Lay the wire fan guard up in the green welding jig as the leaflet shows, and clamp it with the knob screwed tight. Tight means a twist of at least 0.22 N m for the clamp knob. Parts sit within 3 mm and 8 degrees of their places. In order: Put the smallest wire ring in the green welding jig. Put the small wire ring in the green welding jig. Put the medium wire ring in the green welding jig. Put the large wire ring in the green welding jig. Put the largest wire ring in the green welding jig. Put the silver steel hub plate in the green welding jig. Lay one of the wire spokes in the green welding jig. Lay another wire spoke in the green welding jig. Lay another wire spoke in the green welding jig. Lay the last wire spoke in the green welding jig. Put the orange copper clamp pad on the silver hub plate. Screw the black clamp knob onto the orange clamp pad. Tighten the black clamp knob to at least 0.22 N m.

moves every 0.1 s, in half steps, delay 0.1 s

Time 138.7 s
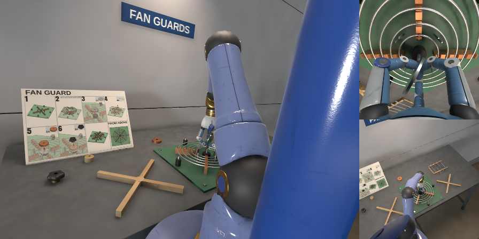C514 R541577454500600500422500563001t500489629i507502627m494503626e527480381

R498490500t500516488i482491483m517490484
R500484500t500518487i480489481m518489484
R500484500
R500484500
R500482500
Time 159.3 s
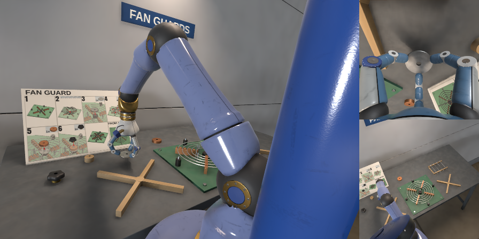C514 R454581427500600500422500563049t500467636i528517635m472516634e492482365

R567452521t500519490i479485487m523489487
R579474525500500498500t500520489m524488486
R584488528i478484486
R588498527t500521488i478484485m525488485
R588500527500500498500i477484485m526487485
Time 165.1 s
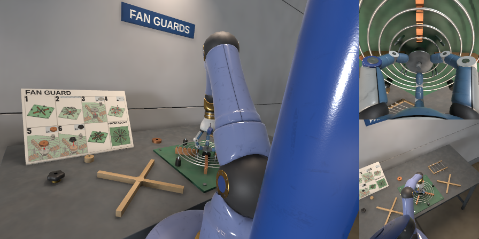C514 R541580453503600500422503562049t500468636i528517635m472517635e526481382

R500510500
R500510500
R500510500
R500506500
R500502500
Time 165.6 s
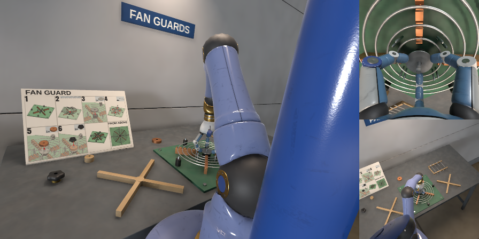C514 R541583453503600500422503562049t500468636i528517635m472517635e526482383

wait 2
Rt500514492i484488491m518491491
Rt500501500i498499500m502499500
R500496498t500499501i501500501m499500501
Rt500498502i502501502m499501502
R500496500t500497504i503501504m498502504
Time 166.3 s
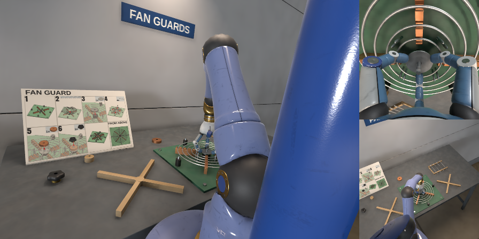C514 R541583453503600500422503562049t500468636i528517636m472517636e525482383

R500496500t500495505i504502505m496502505
Rt500495504i504502504m496502504
Rm496501502
Rt500498500
hold
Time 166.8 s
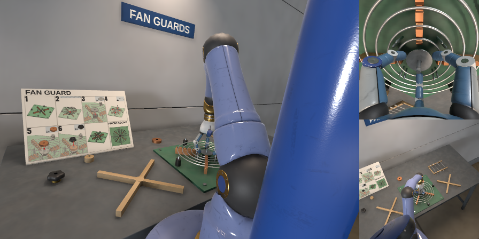C514 R541582453503600500422503562060t500461642i533520641m468519641e526481383

R500498500
R500486500m498501500
R500470500m498501500
R500450500m499500500
R500438500
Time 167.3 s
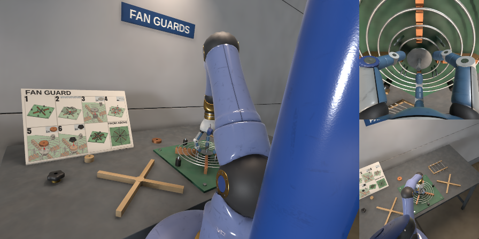C514 R541580453503600500422503562062t500461641i534520642m466520641e526480382

R500444498
R500456500
R500478500
hold
hold
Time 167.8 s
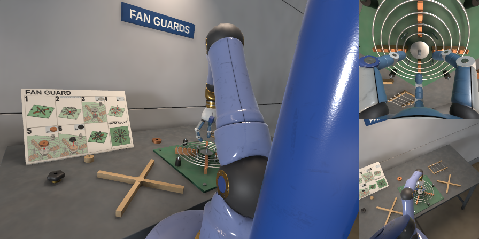C514 R541568453503600500422503562063t500461641i534520642m465520641e526477378

hold
B500499500
B500496500
B500491500
B500485500
B500480500
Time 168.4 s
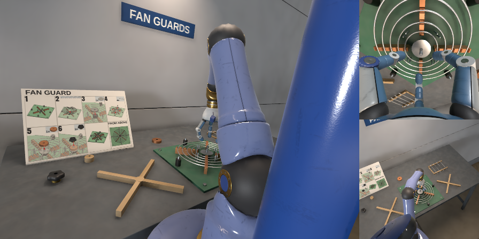C514 R543568454503600500422503562063t500461641i534520642m465520641e528477379

B500476500
B500471500
B500467500
B500463500
B500459500
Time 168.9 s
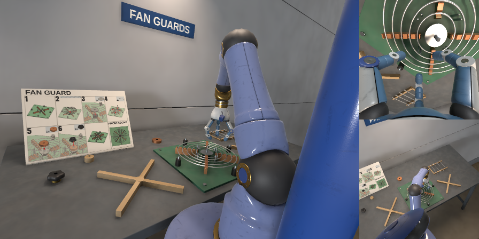C514 R555568463503600500422503562063t500461641i534520642m465520641e539477387

B500454500
B500451500
B500448500
B500446499
B500443499
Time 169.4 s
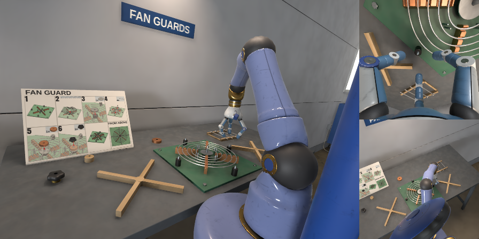C514 R575568478503600500422503562063t500461641i534520642m465520641e558477401

B500441500
B500440500
B500440500
B500438500
B500438500
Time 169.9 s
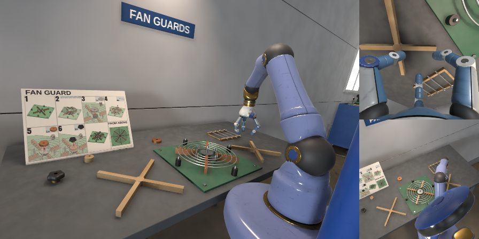C514 R600567496503600500422503562063t500461641i534520642m465520641e583477419

B500439500
B500439500
B500441499
B500442500
B500444500
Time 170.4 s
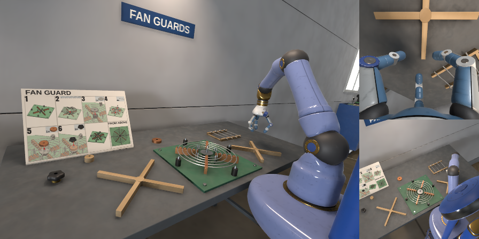C514 R624568513503600500422503563063t500461641i534520642m465520641e609477438

B500446500
B500449499
B500452500
B501456500
B501459500
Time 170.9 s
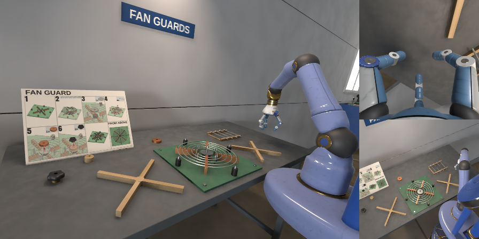C514 R648568530503600500422503563063t500461641i534520642m465520641e631477454

B500464500
B499467500
B500472500
B500477500
B500482500
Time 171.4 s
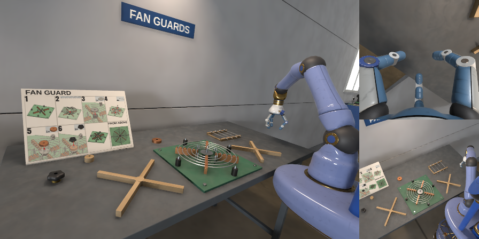C514 R662568541503600500422503563063t500461641i534520642m465520641e646477465

B500487500
B500492500
hold
hold
hold
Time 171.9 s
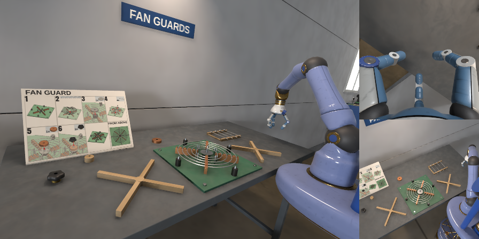C514 R666568543503600500422503563063t500461641i534520642m465520641e651477468

hold
hold
R498500500500502500500i500500499m501500499
R484500499500510500500t500504496i495497493m506497493
R465502498500520500500t500512491i491494491m510494491
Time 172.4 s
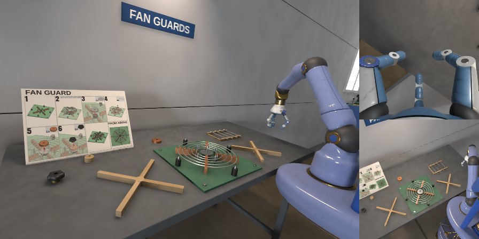C514 R665568544503600500423503564062t500461641i533520641m466519641e651477468

R441502498500534500500i490494493m510494493
R422504497502546500500i491495497m509495497
R408504498502554500500t500503499i491495499m509495499
R400504497502558500500t500502500i495497500m505497500
R398504498500558500500t500503500i495497500m505497500
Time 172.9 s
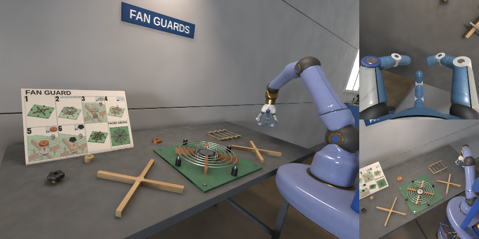C514 R647568543503600500452502588032t500473633i519511633m480511633e643477467

R400504497500558502500t500505500
R400504497502560502500t500506500
R400504495502560502500t500505500
R400504495502558502500t500502500
R400506497500560502500t500502498i496497497m505497497
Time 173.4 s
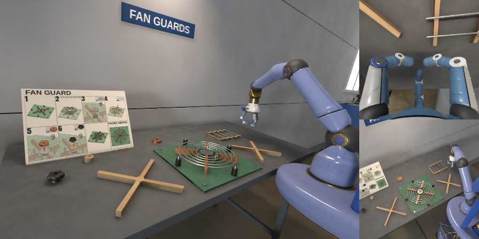C514 R620570542502600499503501600022t500480633i516509633m484509633e629481466

R400504497502560500500t500502500i500500499m501500500
R400504497502560500500t500502499i497498499m503498499
R400504497502558502500t500501500i502501501m498501501
R402506497502560502500
R412506497502560502500t500500501
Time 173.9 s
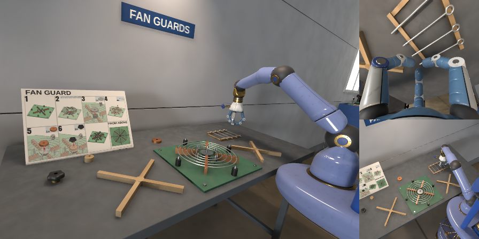C514 R596571541501600499549500587017t500482632i514508632m486508632e616490465

R424508497502556502500
R435522499502540502500
R441538498500522502500
R457544499500510502500
R478538500
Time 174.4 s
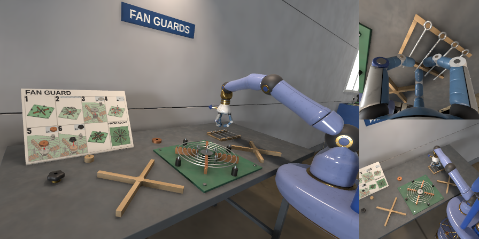C514 R575577540500600499580500559020t500482633i516509632m485509632e607500467

R492522499
hold
R500500500
R500500500
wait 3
R498512498
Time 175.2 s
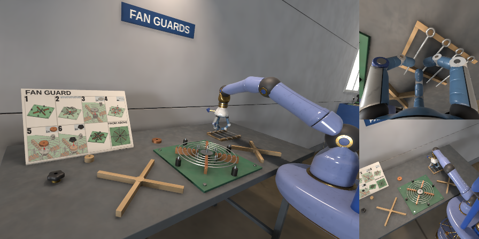C514 R573581541500600500581500559020t500482633i516509632m485509632e606503467

R495526497
R495536495e485516497
R497540494
R498536498
R500528500
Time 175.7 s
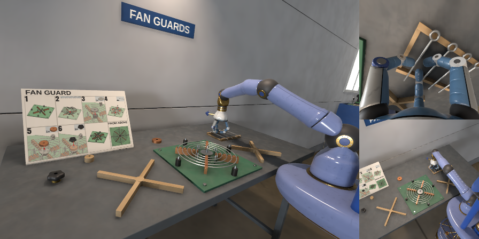C514 R572588540500600500581500559020t500482633i516509632m485509632e603506467

R500516500
hold
hold
Rt500503499i498499500m502499500
Rt500506499i496498500m504498500
Rt500505500
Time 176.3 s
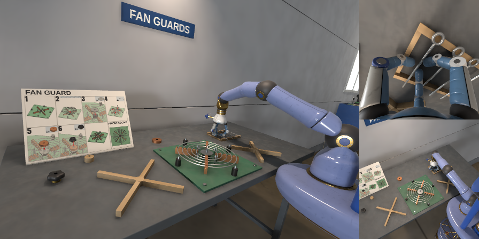C514 R572592540500600500581500559020t500482633i516509632m485509632e603508467

Rt500504500i496498500m504498500
Rt500504500i496498500m504498500
Rt500504500i496498500m504498500
Rt500499500i496497500m504497500
Ri496497500m504497500
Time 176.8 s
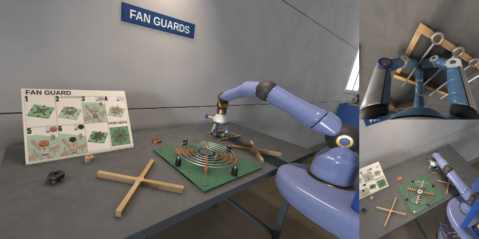C514 R572591540500600500581500559007t500489633i510507633m490506633e603508467

Ri496497500m504496500
Ri495497500m504497500
Rt500508495i491494492m509494492
Rt500516489i483490481m517490481
Rt500520484i477486472m524487472
Rt500518486i478487475m522488475
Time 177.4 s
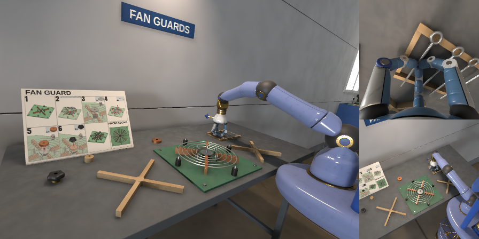C514 R572591540500600500581500559002t500488632i506504633m493503633e603508467

Rt500515489i481489481m519489481
Rt500513491i484490484m517490484
Rt500511493i487492488m514492488
R502498500t500508495i490493491m511494491
R500484500t500506497i493495494m507495494
R500466500t500503499i496497497m504497497
R498440490i497498498m503498498
R497422480500504500500t500503499
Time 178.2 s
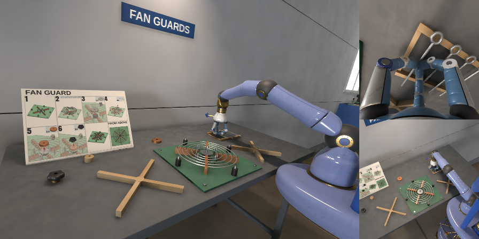C514 R572588539500600500581500559000t500489632i505504632m495503632e603506467

R493428463500514500500t500503498i496497496m505497496
R493448448500528498500t500504498i495496496
R493470438500544498500t500504497m506496495
R492484434500556498500t500505497i494496495m507496494
R491494424500560498500i493495494
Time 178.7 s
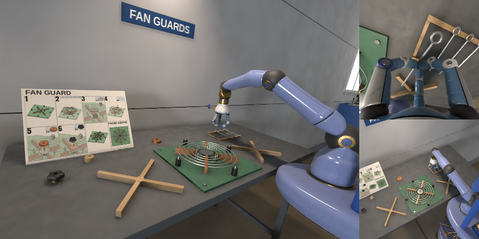C514 R571573529500600500591500542000t500489632i506504632m494504632e603494456

R489498413500562498500t500506496m508495493
R488498407500562500500i492494493m509495493
R487500405500562500500t500507495i491494492m510494492
R487500405500562498500m510494491
R487500405500562498500t500508495i490493491m511494491e494484420
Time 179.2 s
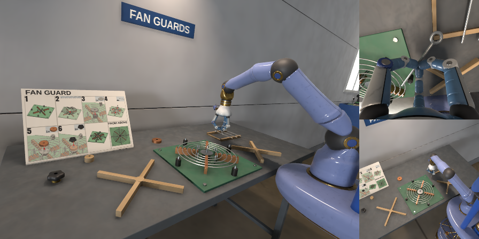C514 R568573507499600501599501488000t500489632i506504632m494504632e602485437

R487500405500562498500i489493490m511493490
R487500405498562498500t500509494m512493489
R489500413498560498500i488492490m513492489
R490504421500558498500t500507496i491494493m509494493
R492514430500546498500t500504498i495496496m506496496e495506440
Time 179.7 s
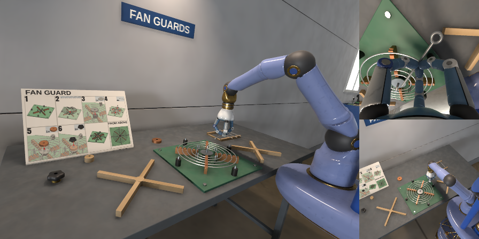C514 R565573482500600500577500437000t500490632i506504632m494504632e602480416

R494526440500532498500t500503498i496497497m504497497e484520442
R495534458500516500500e482522458
R496534476t500504498m505497496
R498520490i495496495m506496495
R501508496498500498500t500505497i494496495m507496495
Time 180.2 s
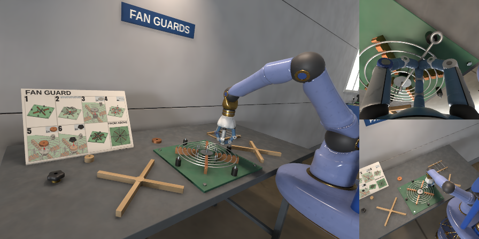C514 R563579469500600501559501419000t500489632i506504632m494504633e600483404

Ri493495495m507496494
Rt500506496i492495494m508495493
Ri492495493m509495493
R500498500t500507495i491494492m509494492
Rm510494491
Rt500508495i490493491m511494491
R500500500t500509494m511493490
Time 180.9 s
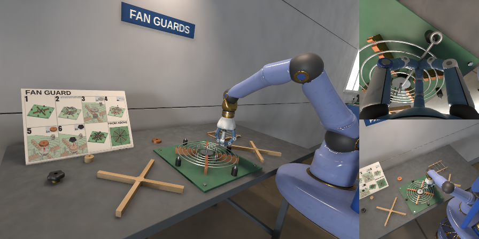C514 R563580468501600500559499419000t500489632i506504632m494504632e599484404

R495506497i489493490m512493490
R493512493500498500500i488492490m513492489
R495514493t500507495i491494492m509494492
R499514496500498502500t500504498i494496496m506496496
R500514498t500503498i496497497m504497497
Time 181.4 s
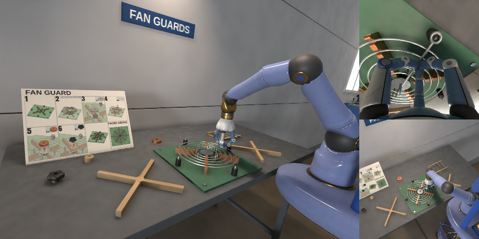C514 R562582467501600500560499420000t500490632i506504632m494504632e598485404

R500514500t500504498m505497496
Ri495496495m506496495
R500502500t500505497i494496495
Ri493495494m507496494
Rt500506496m508495493
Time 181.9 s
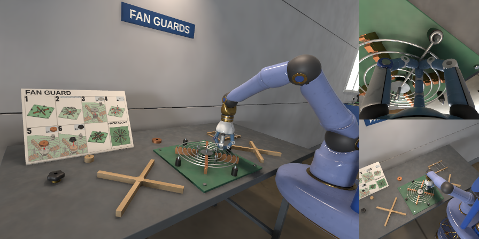C514 R562585467500600500560500420000t500489632i506504632m494504633e598486404

Ri492495494
Rt500503497i496497495m504497495
Rt500498499i503501498m497501498
Rt500495500i508504500m492504500
Rt500494501i508504501m492504501
Rm494504501
hold
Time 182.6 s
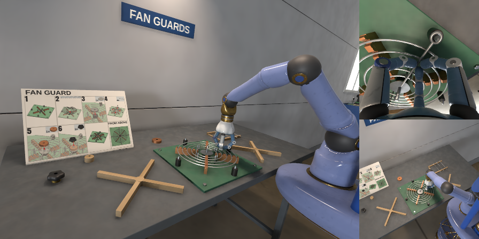C514 R562585467500600500560500420011t500485632i511507632m489506632e598486404

Rm499501500
hold
hold
R500482500
R501462504t500501500
R503442518
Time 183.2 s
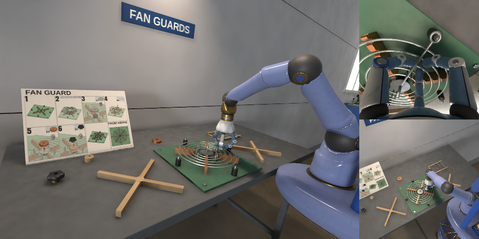C514 R562583467500600500560500420017t500483632i514508632m486508632e598485404

R508434535500496498500t500499500i502501500m499501500
R510450547500478498500
R514476554500456500500
R517494572500444500500m499500500
R522498590500440500500
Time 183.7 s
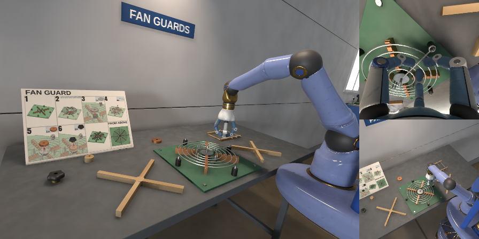C514 R564571478500600500576500435020t500482633i516509632m485509632e602481410

R526500599498442502500
R526500601498440502500
R526500601500440502500
R524502599500442502500
R524502601500442502500
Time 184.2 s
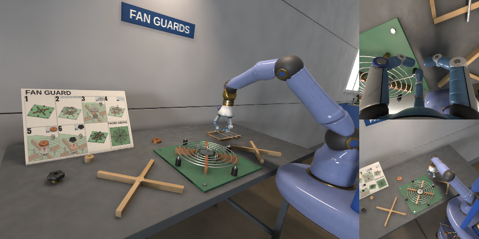C514 R571571504500600499599500483020t500482632i516509633m484509632e601483431

R526500603500440502500
R526500601500440502500e510536579
R523500597500442502500
R520504590500442502500
R520506578501444504500
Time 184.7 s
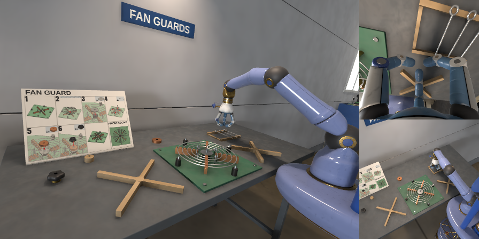C514 R577572530501600499593500536020t500482632i516509633m484509632e603492454

R518520568501458504500
R515534560502476502500
R510542543
R506538523
R503522508500500502500
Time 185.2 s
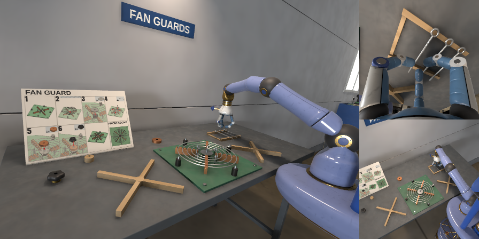C514 R581579545500600499581500559020t500482632i516509633m484509632e608504469

R500508502
hold
hold
hold
R500512502502500500500
R500526502
